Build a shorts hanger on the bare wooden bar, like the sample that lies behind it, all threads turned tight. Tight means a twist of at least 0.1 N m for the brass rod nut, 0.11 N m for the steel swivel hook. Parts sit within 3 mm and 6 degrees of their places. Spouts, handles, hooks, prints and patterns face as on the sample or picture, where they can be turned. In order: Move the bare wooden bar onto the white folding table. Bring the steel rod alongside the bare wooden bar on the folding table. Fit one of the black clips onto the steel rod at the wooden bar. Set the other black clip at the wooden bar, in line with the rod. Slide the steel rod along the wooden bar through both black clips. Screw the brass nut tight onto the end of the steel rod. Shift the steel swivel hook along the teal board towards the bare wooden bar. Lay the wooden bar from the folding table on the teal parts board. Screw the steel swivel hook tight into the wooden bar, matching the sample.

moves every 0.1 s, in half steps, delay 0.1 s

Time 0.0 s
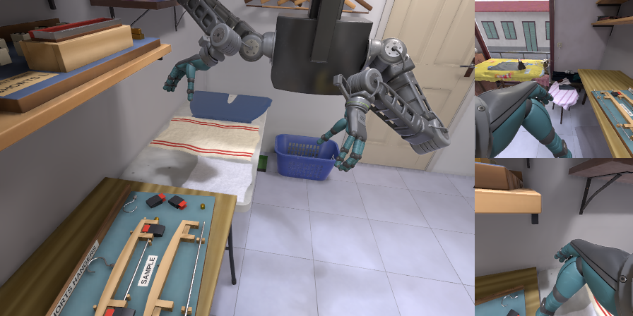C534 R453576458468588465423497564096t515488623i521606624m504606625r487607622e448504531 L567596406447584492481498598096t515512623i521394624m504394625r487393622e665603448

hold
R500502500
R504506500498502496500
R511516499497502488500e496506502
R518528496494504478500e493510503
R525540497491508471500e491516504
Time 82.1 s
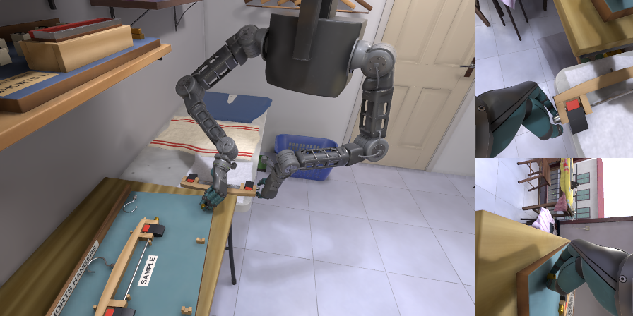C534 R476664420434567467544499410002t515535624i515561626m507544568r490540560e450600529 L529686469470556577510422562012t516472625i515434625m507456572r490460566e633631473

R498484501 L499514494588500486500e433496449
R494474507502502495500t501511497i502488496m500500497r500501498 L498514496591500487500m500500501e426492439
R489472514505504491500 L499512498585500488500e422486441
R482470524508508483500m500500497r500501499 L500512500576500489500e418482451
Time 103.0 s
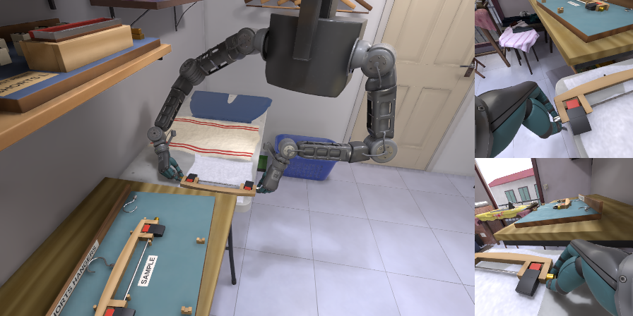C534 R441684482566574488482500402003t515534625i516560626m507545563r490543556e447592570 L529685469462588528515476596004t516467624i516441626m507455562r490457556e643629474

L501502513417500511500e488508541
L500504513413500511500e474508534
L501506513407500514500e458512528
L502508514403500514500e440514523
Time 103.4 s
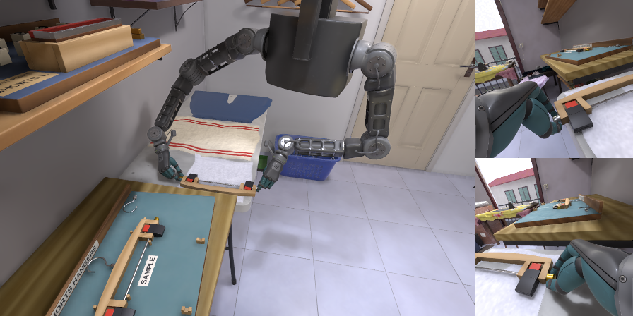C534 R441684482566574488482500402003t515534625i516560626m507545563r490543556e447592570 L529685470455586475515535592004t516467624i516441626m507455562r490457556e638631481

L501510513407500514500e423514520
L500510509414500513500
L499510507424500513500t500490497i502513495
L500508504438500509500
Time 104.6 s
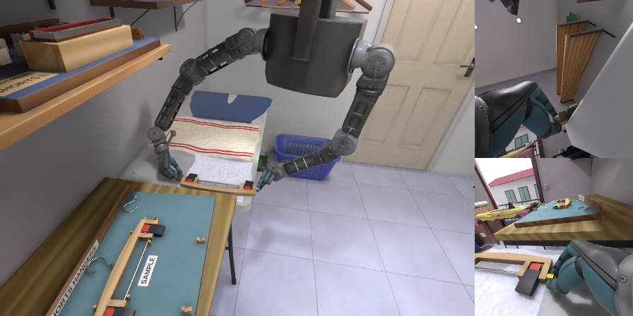C534 R441684482566574488482500402003t515534625i516560626m507545563r490543556e447592570 L529686471447532421507594534005t515468624i516441626m507455562r490457556e615632487

Lt500505500i499496500
Lt500504500
Lt500501500i500497500m500500502r500501503
Li500498500m500501507r500501505
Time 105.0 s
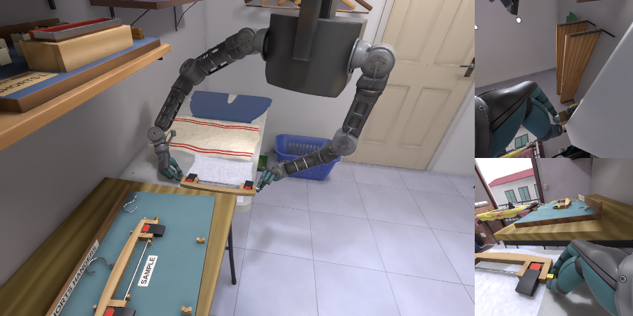C534 R441684482566574488482500402003t515534625i516560626m507545563r490543556e447592570 L529686471447532421507594534012t515473624i515437626m507455562r490457556e615632487

L500500500505500498500m500501505r500501505
L501496497529500496500m500503505r500501506
L501492493554500493500m500502504r500501505
L500490491574500488500r500501504
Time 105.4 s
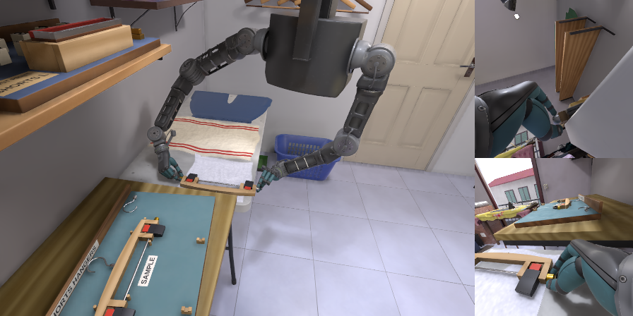C534 R441684482566574488482500402003t515534625i516560626m507545563r490543556e447592570 L529686471448543426508588546011t515472624i515434626m507458569r490459563e623633485

L499490489584500486500
L497488488591500487500m499499502e578488482
L496490486600498487500e568486504
L495492485598498488500e552488522
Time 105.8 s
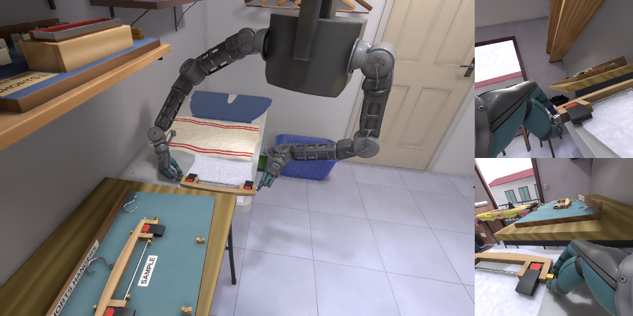C534 R441684482566574488482500402003t515534625i516560626m507545563r490543556e447592570 L530686470454578458514553584011t515472624i515434626m507458572r490460566e636631483

L496494486590500490500m500499501
L499498487581500489500m500499501
L498500486580500488500m500499501
L499504487582500487500e481502449
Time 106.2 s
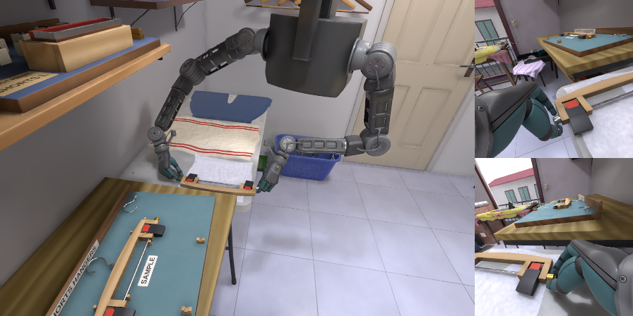C534 R442684483566574488482500402003t515534625i516560626m507545563r490543556e447592570 L529686469460591514515491598011t515472624i515434626m506457573r490460566e643629484

L498506490585500488500
L499510489586500487500
L498512492588500486500
L498514492593500486500
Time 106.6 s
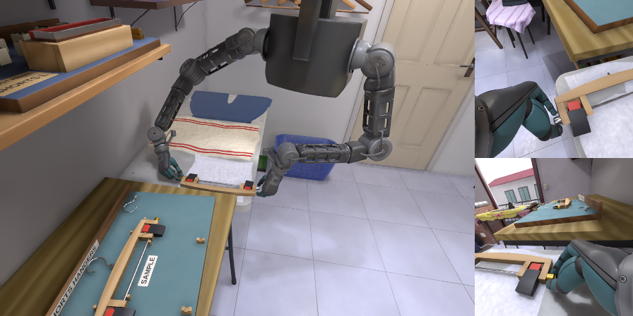C534 R441684482566574488482500402003t515534625i516560626m507545563r490543556e447592570 L529686469467571562512438577011t515472624i515434626m506457574r490460566e638630474

L498516495601500485500
L498516496601500485500e417496454
Rt503512497 L498514501589500488500e420490451
L500512500578500488500e419486458
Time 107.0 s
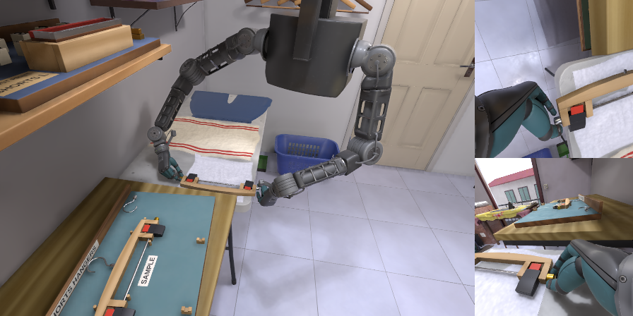C534 R441684482566574488482500402003t515534625i516560626m507545563r490543556e447592570 L529686469471511595503401513011t515472624i515434626m506457574r490460566e621630463

L501512502568500489500
L501510502558500491500
L502508504547500492500
L502506504537500494500
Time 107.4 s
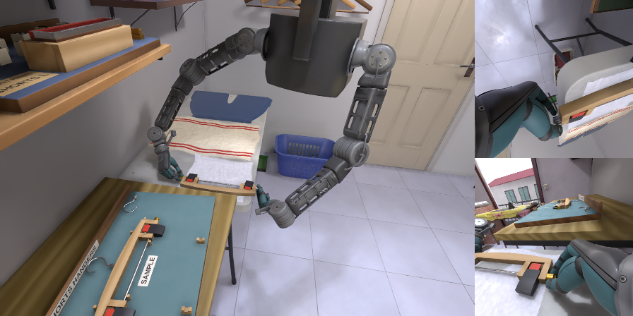C534 R441684482566574488482500402003t516535625i516560626m507545563r490543556e447592570 L529687469471469591498406467011t515472624i515434626m506457574r490460566e604626458

L502504504
hold
L504502500499500498500
hold
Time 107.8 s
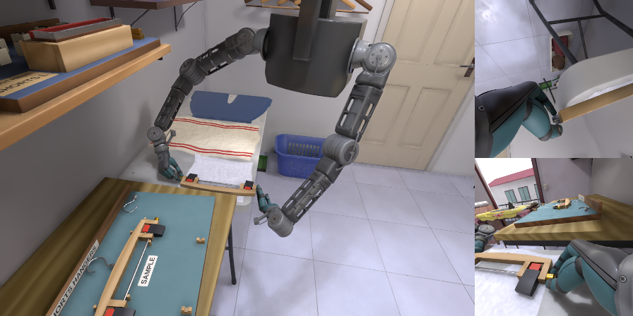C534 R441684482566574488482500402003t516535625i516560626m507545563r490543556e447592570 L528686469470459586496410456011t515472624i515434626m506457574r490460566e598624456

L500502500
hold
hold
Lt500495500i500506500
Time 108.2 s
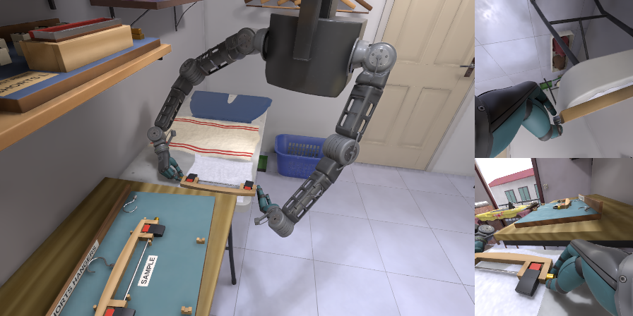C534 R441684482566574488482500402003t516535625i516560626m507545563r490543556e447592570 L529687469470459586495410456011t515472624i515434626m506457574r490460566e598624456

hold
Li501507500
Lt500501500i501507500
Lt500498499i501504499
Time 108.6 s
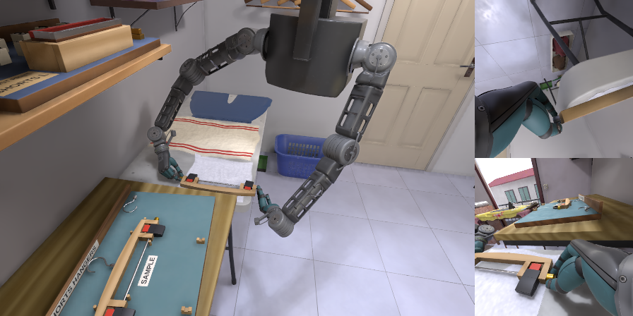C534 R441684482566574488482500402003t516535625i516560626m507545563r490543556e447592570 L529687469470459586495410456006t515469625i516440626m506457574r490460566e598624456

Rt501511496 Lt501492498i501507497m500500499r500500499
Lt501486496i501509496m500500497r500500497
Li502510496
Li502511496m500500497r500500497
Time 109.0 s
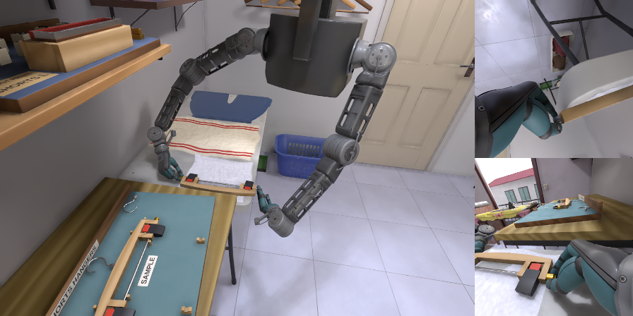C534 R441684482566574488482500402003t516534625i516560626m507545563r490543556e447592570 L529687469470459586495410456004t515468624i516441625m506456572r490460563e598624456

Lm500500497r500500497
L499500498494500501500m500500497
L499498498479500503500m500500497r500500497
L501494497465500505500
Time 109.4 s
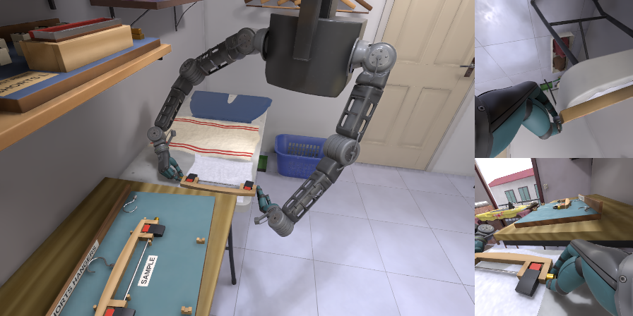C534 R441684482566574488482500402003t515534624i516560626m507545563r490543556e447592570 L529687469470464588496408461004t515468624i516442625m506456568r490460560e602625457

L501492497452500506500m500500497r500499497
L501490497442500509500
L499488498432500511500m500500497r500499498
L500486500422500512500
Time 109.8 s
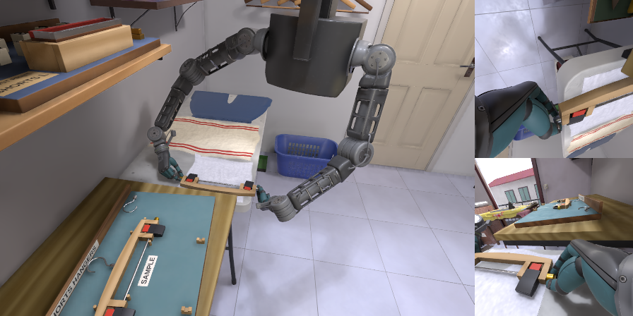C534 R441684482566574488482500402003t515534624i516560626m507545563r490543556e447592570 L529687469471500596501400500004t516468624i516442625m506456565r490459557e619629462

L501484502411502512500
L501484506406502515500m500499498r500499499
L500486509406500515500
L501486511410500515500e555494519
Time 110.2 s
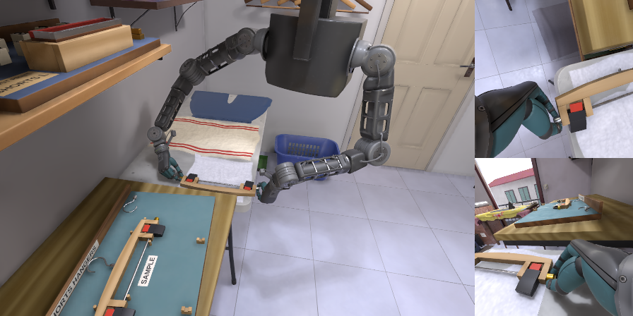C534 R441684482566574488482500402003t515534625i516560626m507545563r490543556e447592570 L529686469470549582509416553004t516468624i516442625m506455563r490458556e632629464

L501488513414500513500e541496523
L501492513416500514500e529500535
L500494515418500513500e520504548
L502496514417500511500e510506550
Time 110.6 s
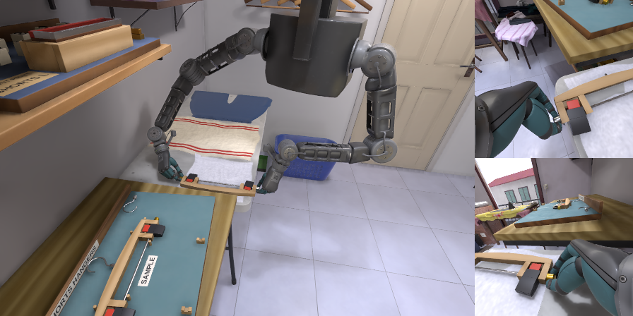C534 R442684482566574488482500402003t515534624i516560626m507545563r490543556e447592570 L529685469463586534515469594004t516468624i516441625m506455562r490457556e642629472

L501500513417500511500e500506548
L501502513417500511500e490508540
L502504514413500511500e476508533
L502506514407500512500e457512526
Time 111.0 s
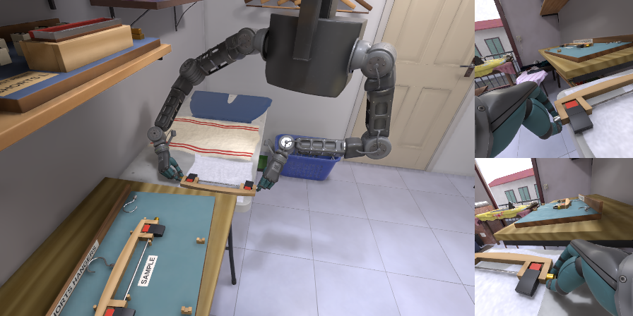C534 R442684482566574488482500402003t515534625i516560626m507545563r490543556e447592570 L529685470457590489516520597004t516468624i516441625m506455562r490457556e642630479

L500508515403500514500e439512521
L501510511407500514500
L500510509414500513500
L501510506424500513500
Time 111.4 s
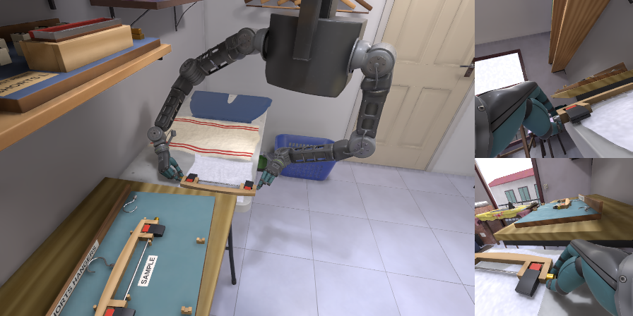C534 R442684482566574488482500402003t515534624i516560626m507545563r490543556e447592570 L530686471450555434510580559004t516467624i516441625m506455562r490457556e627632485

L500508504441500510500
L500504500465500505500
hold
L501502497
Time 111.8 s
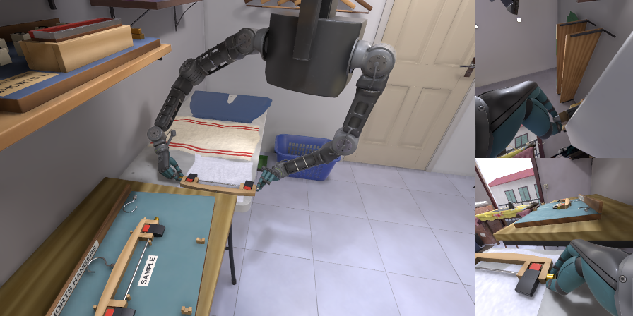C534 R441684482566574488482500402003t515534624i516560626m507545563r490543556e447592570 L529686471447532421506594534004t516467624i516441625m506455562r490457556e616632488

hold
hold
L500500500t501492498i501508497
Lt500498499i500502499
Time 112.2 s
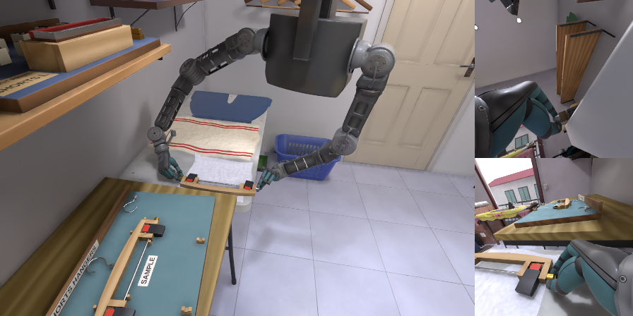C534 R441684482566574488482500402003t515534624i516560626m507545563r490543556e447592570 L529686471447532421507594534004t516467624i516441625m506455562r490457556e615632488

Lt500501500i500499500
Lt500503500i500497500
Lt500504500i500496500
hold
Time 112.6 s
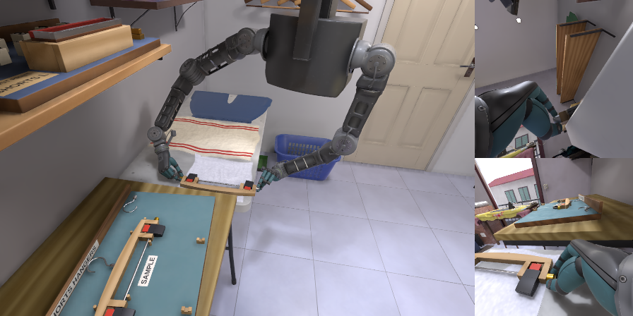C534 R441684482566574488482500402003t515534624i516560626m507545563r490543556e447592570 L529686471447532421507594534009t516471624i516438625m506455562r490457556e615632488

Lt500501500i500497500m500501503r500501503
Lm500501504r500501505
L500500500506500499500i499498500m500500507r500501505
L499496498529500496500i499499500m500501507r500501506
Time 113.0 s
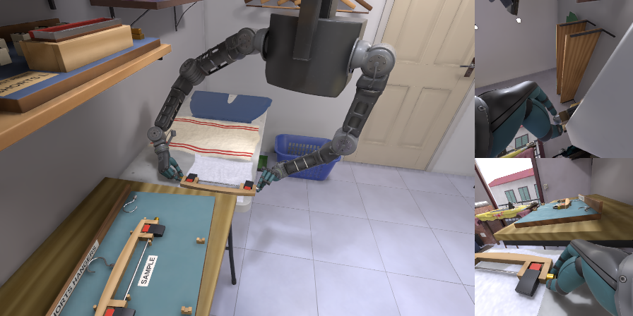C534 R441684482566574488482500402003t515534624i516560626m507545563r490543556e447592570 L529686471447532421507594534011t516472624i516435625m506456566r490458559e615632488

L500492496553500491500t499500500m500500504r500501505
L500490491574500488500m500500502r500501504
L499490489585500488500m500500502
L497488488592500489500e577488480
